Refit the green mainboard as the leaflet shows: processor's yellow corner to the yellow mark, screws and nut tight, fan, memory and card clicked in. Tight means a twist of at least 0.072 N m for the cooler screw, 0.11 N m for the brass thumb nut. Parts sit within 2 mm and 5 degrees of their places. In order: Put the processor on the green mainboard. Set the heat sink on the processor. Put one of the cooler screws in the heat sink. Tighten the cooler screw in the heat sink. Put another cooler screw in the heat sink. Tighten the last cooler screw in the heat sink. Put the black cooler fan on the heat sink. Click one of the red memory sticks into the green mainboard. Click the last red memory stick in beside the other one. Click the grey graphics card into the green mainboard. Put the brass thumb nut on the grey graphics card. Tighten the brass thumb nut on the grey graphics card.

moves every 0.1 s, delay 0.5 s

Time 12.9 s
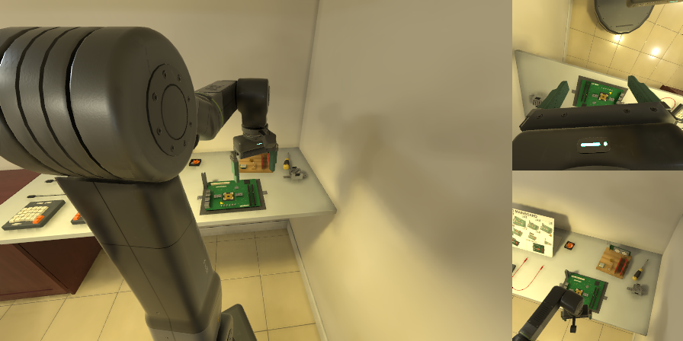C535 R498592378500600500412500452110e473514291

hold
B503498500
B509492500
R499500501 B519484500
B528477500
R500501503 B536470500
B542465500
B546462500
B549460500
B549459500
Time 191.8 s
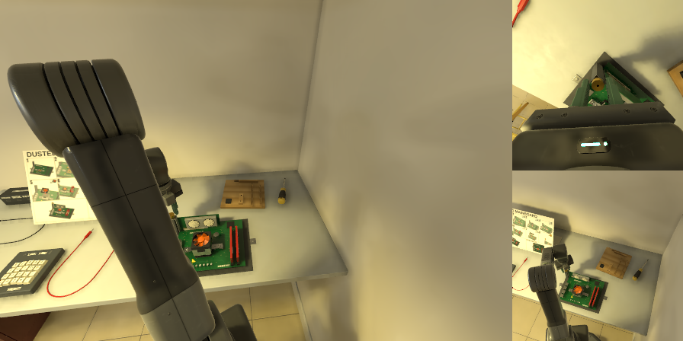C535 R422640379500600500562500578030e449521314

R501500499500442500500
R500500500500442500500
R500500500500442500500
R500499499500441500500
R501499499500441500500
R501499499500442500500
R501500499500442500500
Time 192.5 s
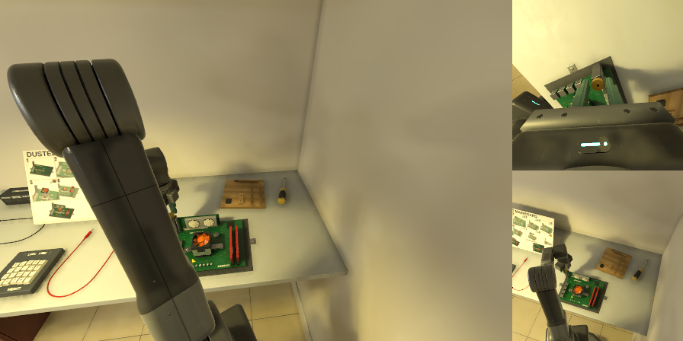C535 R422640379500600500498500600030e449521315

R500500499500442500500
R500499500500442500500
R500499500500441500500
R501500499500441500500
R501500499500442500500
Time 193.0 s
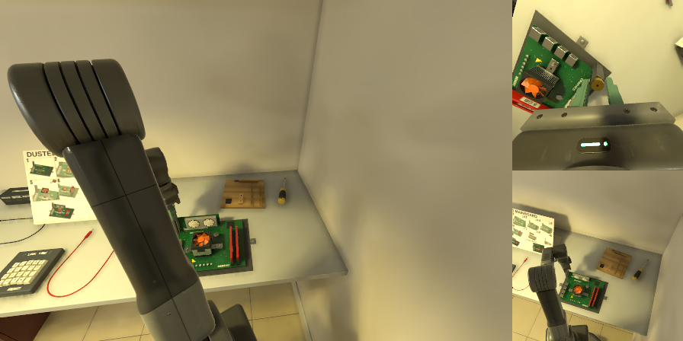C535 R422640379500600500410500543030e449521314

R501499499500442500500
R500499499500442500500
R500499499500441500500
R500500500500441500500
R501500500501442500500
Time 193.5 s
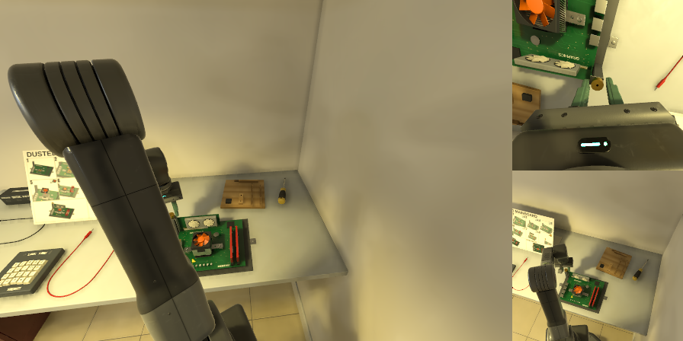C535 R422640379500600500421500439030e449521315

R501499499501442500500
R500499499500442500500
R500499499500442500500
R501500500500441500500
R501499499500445500487
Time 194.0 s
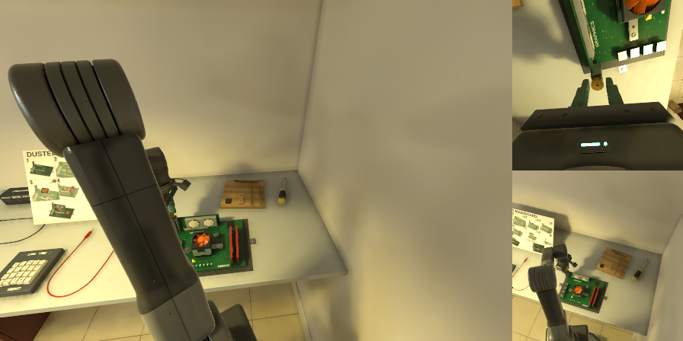C535 R422640379500600500519500402030e449521315

R500499499500466500500
hold
hold
hold
hold
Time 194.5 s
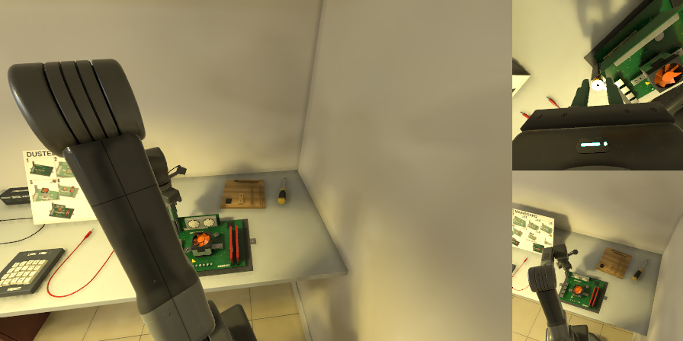C535 R422640379500600500596500472030e449521315

R500500500500500500494
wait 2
R500500500501524500500
R500500500501549500500
R500500499500558500500
R500500499500558500500
R500500499500558500500
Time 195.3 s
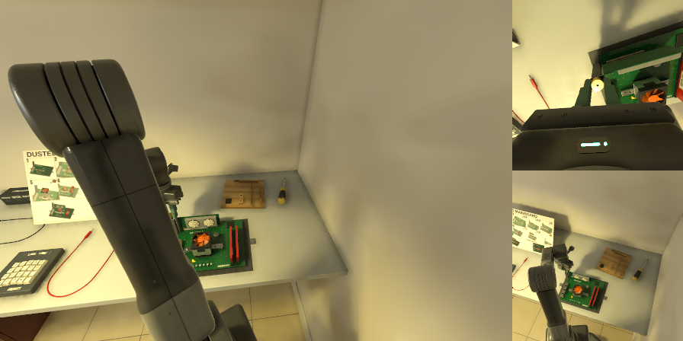C535 R422640379500600500600500491022e449521315

R500500499500558500500
R500500499500559500500
R500500499500559500500
R500500499500558500500
R500500499500558500500
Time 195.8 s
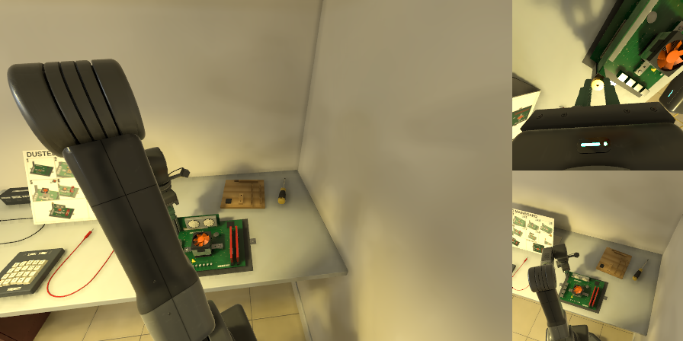C535 R422640379500600500555500416022e449521314

R500500499501559500500
R500500499501559500500
R500500499500558501500
R500500499500558501500
R500500499500558500500
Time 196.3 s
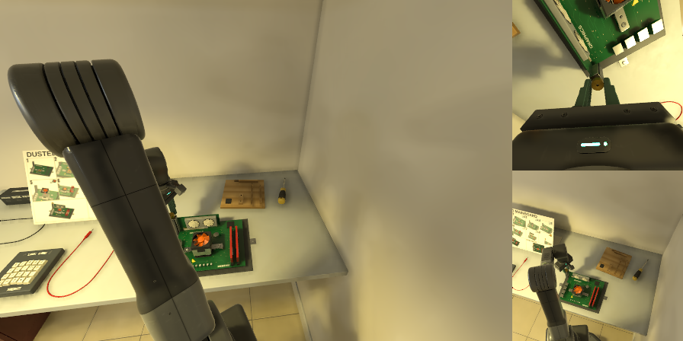C535 R422640379501600500450500413022e449521315

R500500499500559500500
R500500499500559500500
R500500499500558500500
R500500499500558500500
R500500499501559500500
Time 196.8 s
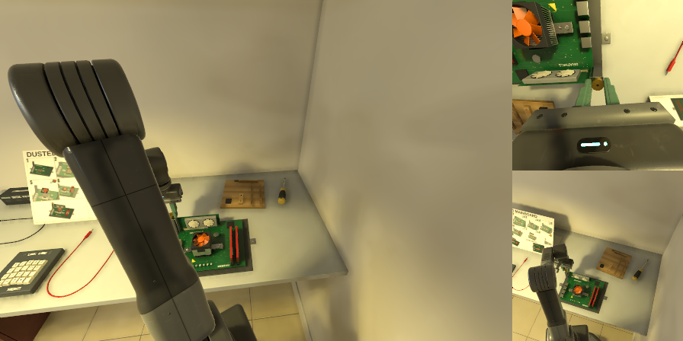C535 R422640379500600500400500506022e449521315

R500500499501559500500
R500500499500558500500
R500500499500558500500
R500500499501554500510
R500500499501534500500
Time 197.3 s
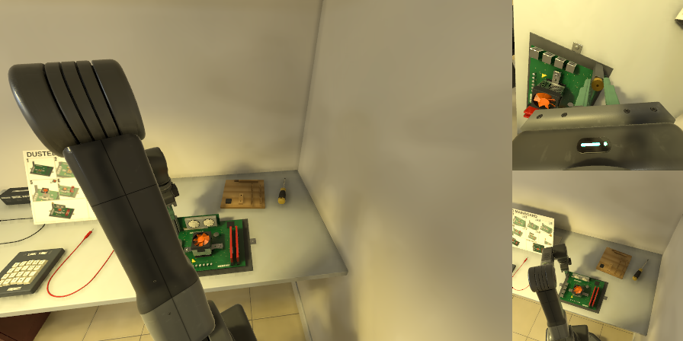C535 R422640379500600500461500592021e449521315

R500500499500512500500
hold
hold
hold
hold
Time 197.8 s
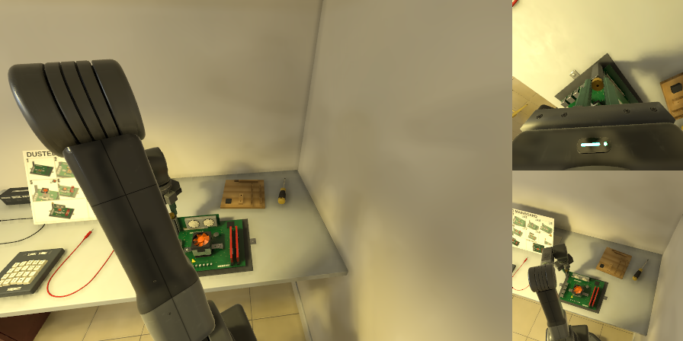C535 R422640379500600500559500581021e449521314

hold
R501499500
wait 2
R501500499
hold
R501500499500496500500
R500499499500476500500
R500499499500454500500
R500499500500444501500
R501500500500442501500
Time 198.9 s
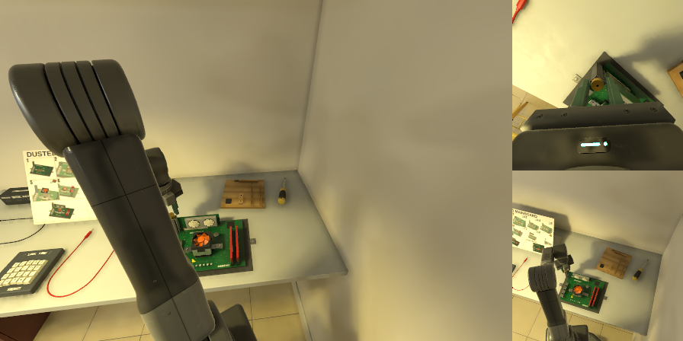C535 R422641379500600500562500579031e449521315

R501500499500441500500
R500499499500441500500
R500499499500442500500
R501500499500442500500
R501500499500442500500
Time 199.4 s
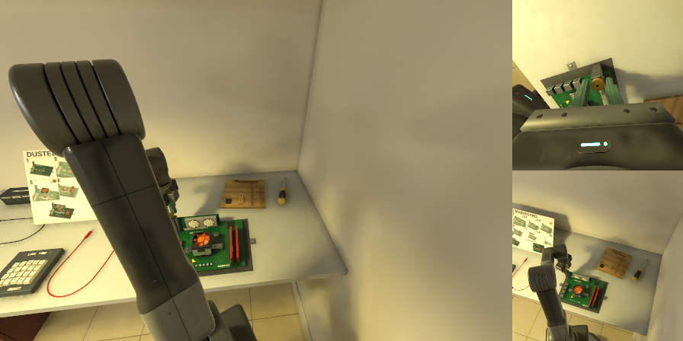C535 R422640380500600500487500599031e449521315

R500499500500442500500
R500499500500441500500
R501500499500441500500
R501500499500442500500
R500499499500442500500
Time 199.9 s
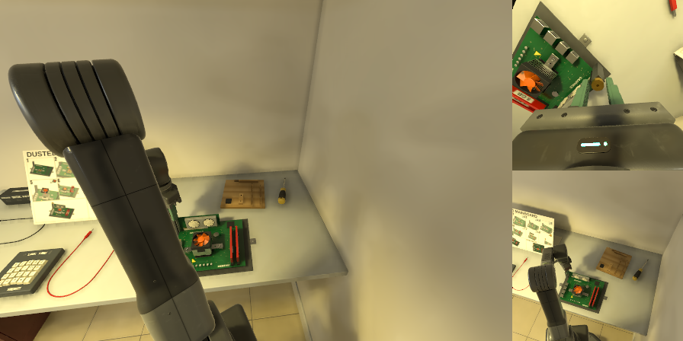C535 R422641379500600500406500533031e449521315

R500499499500442500500
R501500499500442500500
R501500500500441500500
R500499500500441500500
R500499499500442500500
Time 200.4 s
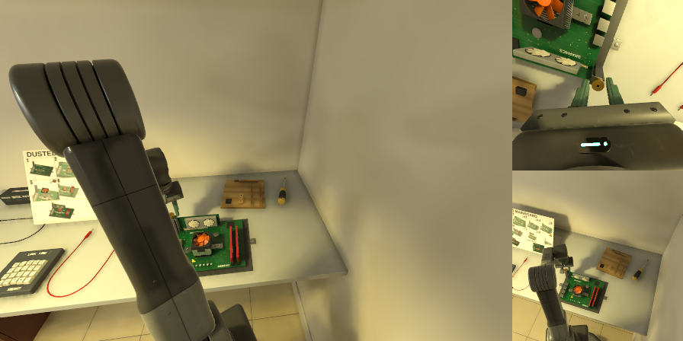C535 R422640379500600500428500431031e449521315

R500499499501442500500
R501500499501442500500
R501500499500442500500
R501499499500441500500
R500499500500445500486
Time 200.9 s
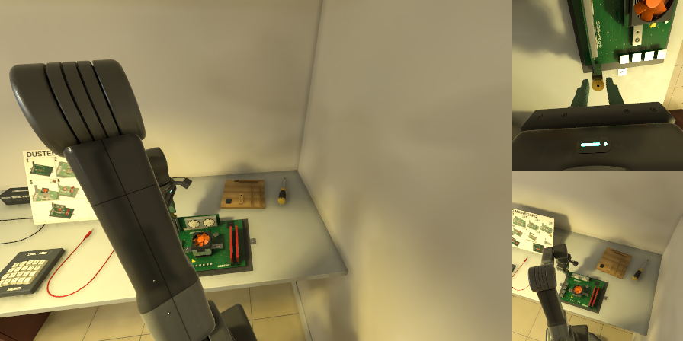C535 R422640379500600500529500404031e449521315

R500499500500466500500
hold
R501500499
R501500499500500500500
hold
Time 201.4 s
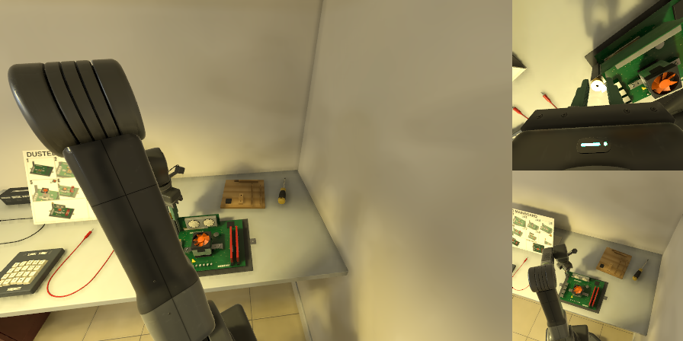C535 R422640379500600500598500481031e449521315

R501500499500500500494
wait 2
R501500499500525500500
R501500499500549500500
R501500499500557500500
R500500499500558500500
R500500499500559500500
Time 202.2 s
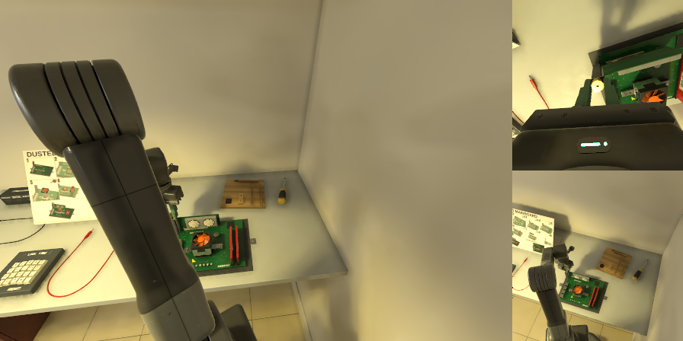C535 R422640380500600500600500492022e449521315

R500500499500559500500
R500500499500558500500
R500500499500558500500
R500500500500558500500
R500500500500558500500
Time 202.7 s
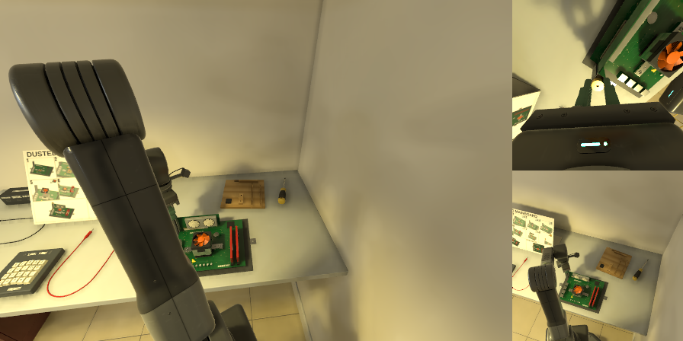C535 R422640379500600500554500416022e449521315

R500500500500559500500
R500500500501559500500
R500500500501558500500
R500500500500558500500
R501500500500559500500
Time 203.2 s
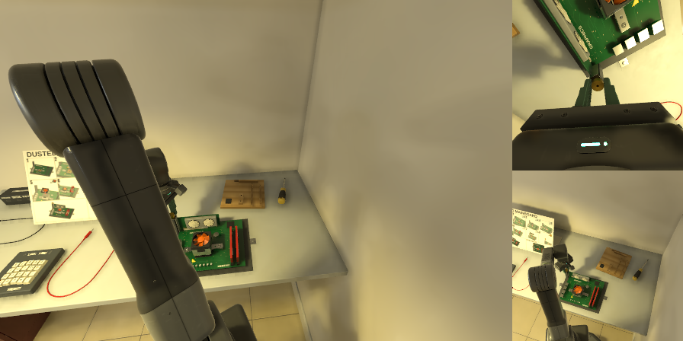C535 R422640379500600500450500413022e449521315

R501500500500559500500
R501500500500558500500
R501500500500558500500
R501500500500559500500
R501500500500559500500
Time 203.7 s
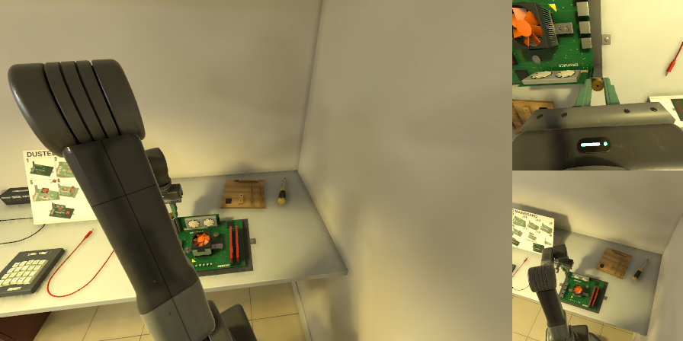C535 R422640379500600500400500506022e449521315

R501500500500558500500
R501500500500558500500
R501500500500558499500
R501500499500554499510
R501500499500534500508
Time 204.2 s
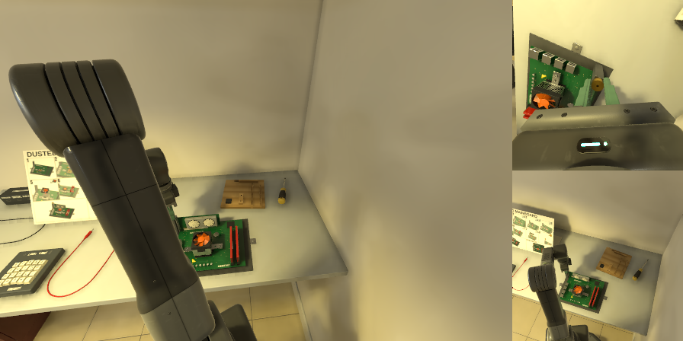C535 R422641379500600500461500592022e449521315

R501500499500512500500
R501500499501502500500
hold
R501499499500500500500
hold
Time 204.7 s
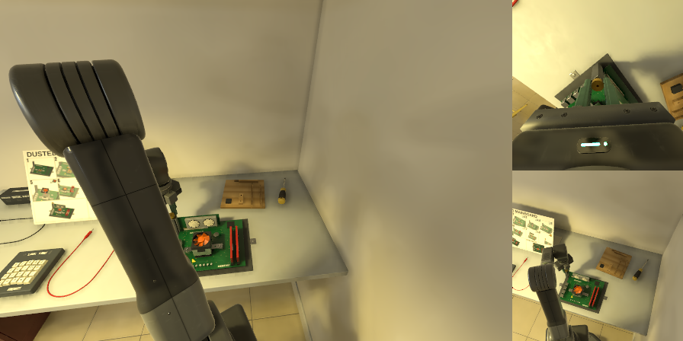C535 R422641379500600500558500581022e449521315

hold
hold
hold
hold
R500499500500475500500
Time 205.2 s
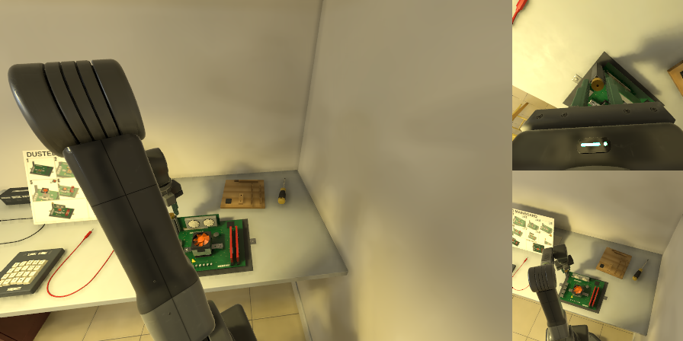C535 R422641379500600500562500578030e449521315

R500499500500451500500
R500500499500443500500
R501500499500442500500
R501499499500441500500
R501499499500441500500
R500500499500442500500
R500500500500442500500
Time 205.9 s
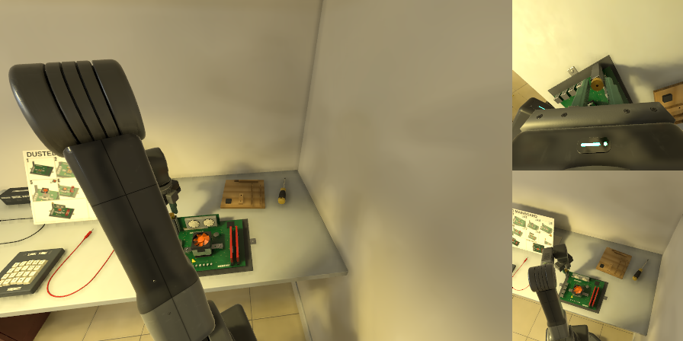C535 R422641379500600500510500600030e449521315

R500499500500442500500
R501499499500442500500
R501499499500441500500
R501500499500441500500
R500500499500442500500
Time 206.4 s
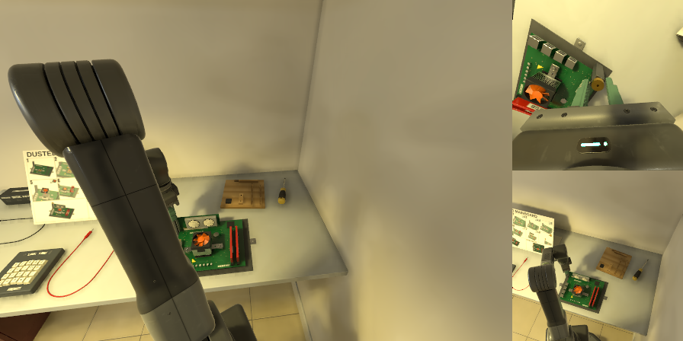C535 R422641379500600500415500553030e449521315

R500500499500442500500
R500499500500442500500
R501499500500442499500
R501499499500441499500
R500500499500441500500
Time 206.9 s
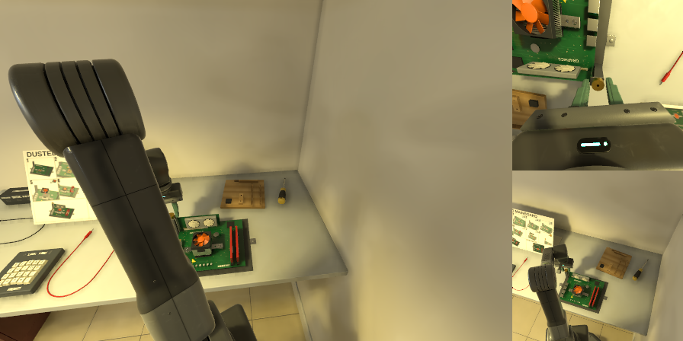C535 R422641379500600500414500448030e449521315

R500500499500442500500
R501499499500442500500
R501499499500441500500
R501499500500446500484
R500500500500466500500
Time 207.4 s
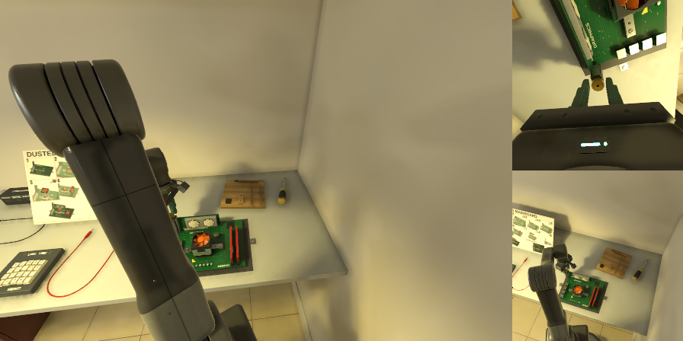C535 R422641379500600500508500400030e449521315

hold
hold
R500499499500504501500
R500499499500524501500
R500499499500547500500
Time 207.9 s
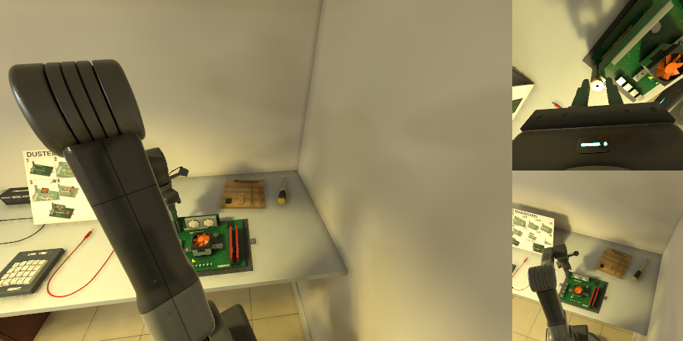C535 R422641379501600500586500448024e449521315

R500499499500557500490
R500499499500558500500
R500499499500558500500
R500499499500558500500
R500499500500559500500
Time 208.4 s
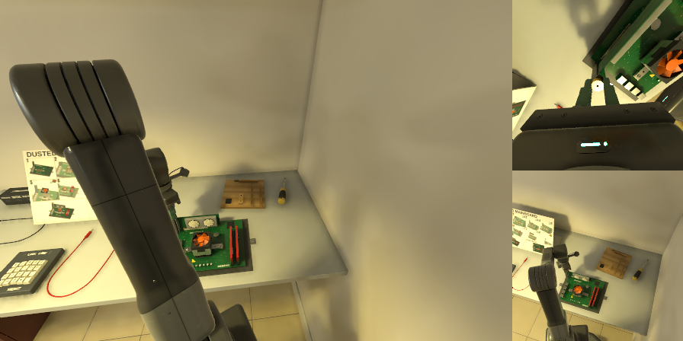C535 R422641379500600500563500422021e449521315

R500499500500559500500
R500499500500558500500
R500499500500558500500
R500499500500559500500
R500499500500559500500
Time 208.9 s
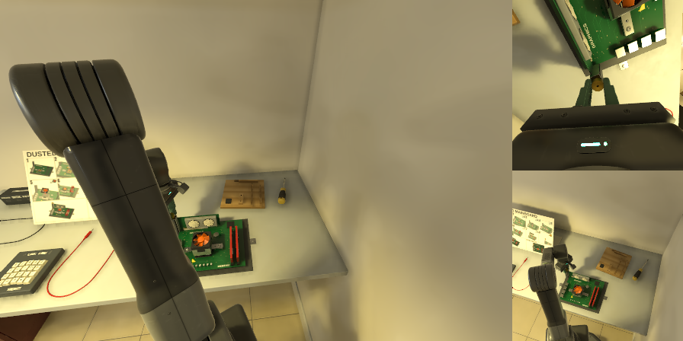C535 R422641379500600500459500409021e449521315

R500499500500558500500
R500499500500558500500
R500499499500558500500
R500499499500558500500
R499499499500559500500
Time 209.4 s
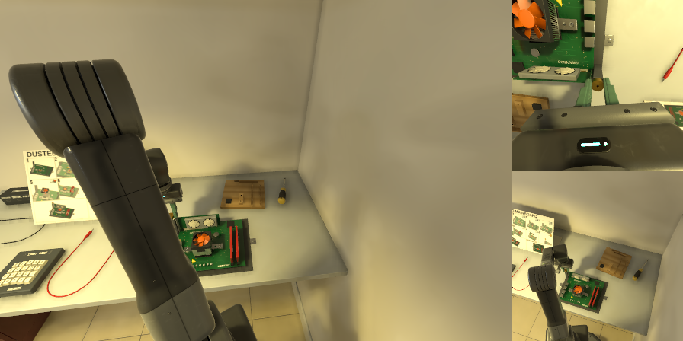C535 R422641379500600500400500496021e449521315

R499499500500559500500
R499499500500559500500
R500499501500560500490
R501499501500560500490
R501499501501555500500
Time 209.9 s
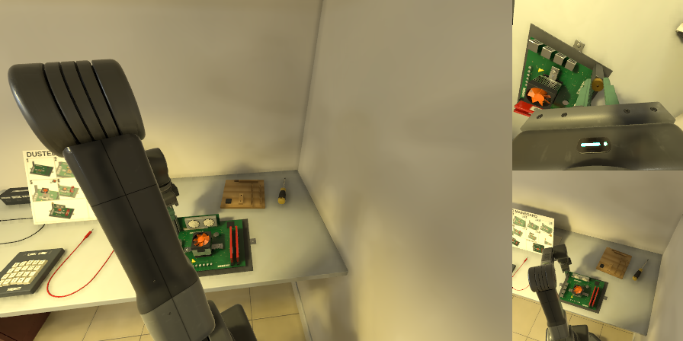C535 R422641379500600500450500587021e449521315

R501499500501535500500
hold
R501499500500503500500
hold
hold
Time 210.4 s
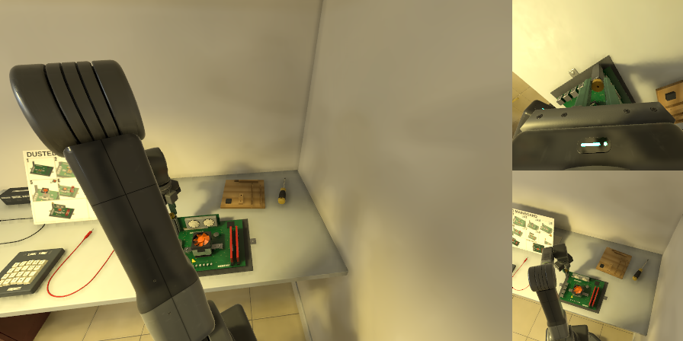C535 R421641380500600500552500585023e449522315

hold
R501499500500500500512
hold
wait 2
R500500499
hold
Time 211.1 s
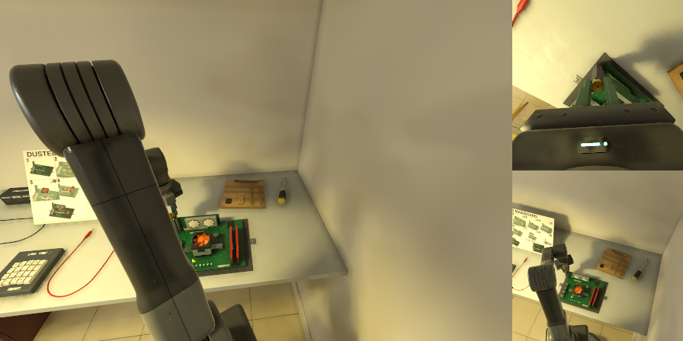C535 R421641380500600500562500579022e449522315

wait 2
R501488499
R503475498500496500526
R512466493500482500500
R521463489500467500500
R525471487500456500500
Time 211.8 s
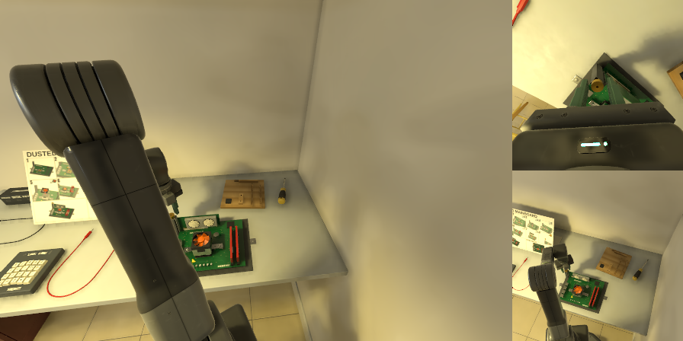C535 R421641380500600500562500578034e449522315

R525482487500450500500
R523489488500447500500
R522492488500447500500
R521495489500447499500
R521496489500446499500
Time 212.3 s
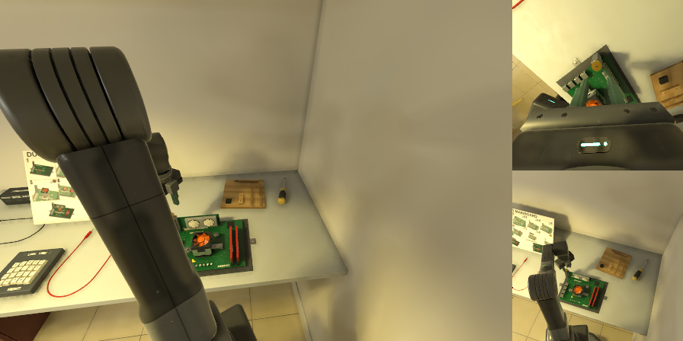C535 R429625376500600500522500597055e458517304

R522497489500446499500
R523498488500447500500
R524498488499447500500
R524500487500448499500
R522504488500457499500
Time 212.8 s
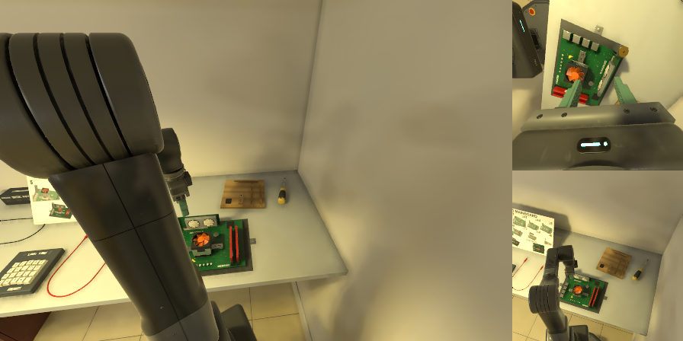C535 R441621370500600501430499571060e466515294

R518508490500469499500
R510506495500483500500
hold
R500500500
R500500500
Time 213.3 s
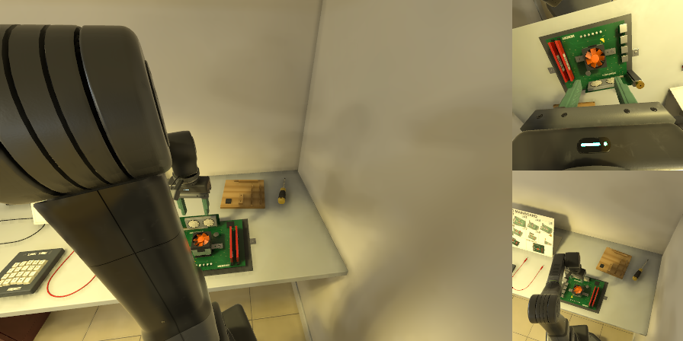C534 R453621364500600500401500485060e470514287

hold
hold
hold
R499500500
hold
hold
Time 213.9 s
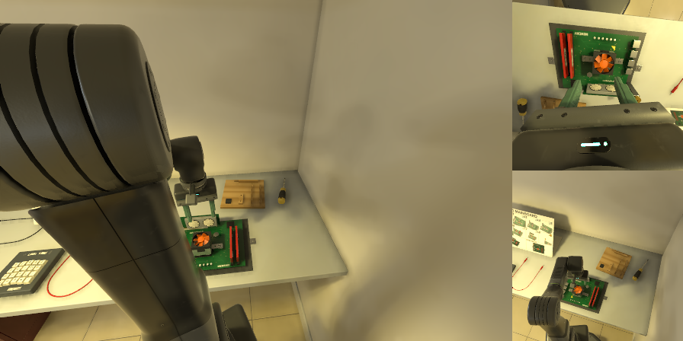C535 R456623363500600500404500470060e471514286

R500500500
hold
hold
hold
hold
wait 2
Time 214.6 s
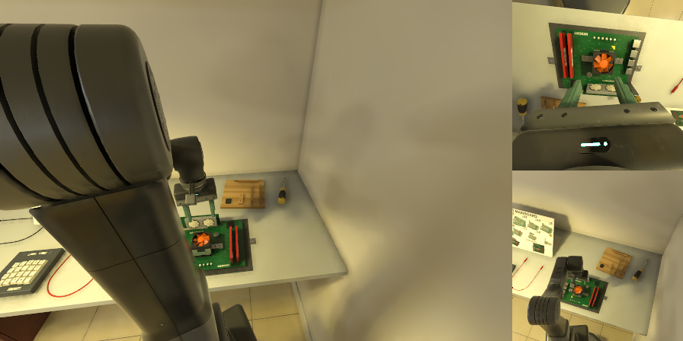C535 R456623363500600500404500470060e471514286

hold
hold
hold
hold
hold
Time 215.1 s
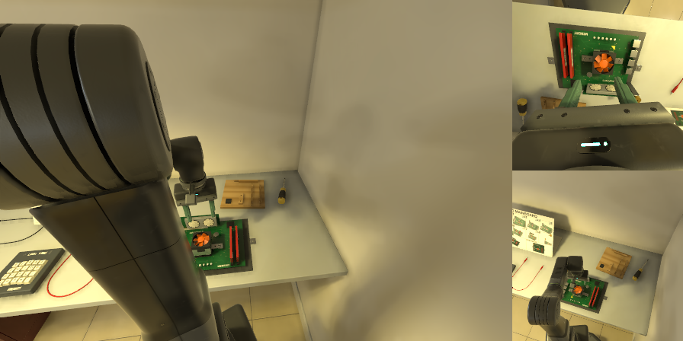C535 R456623363500600500404500470060e471514286

done
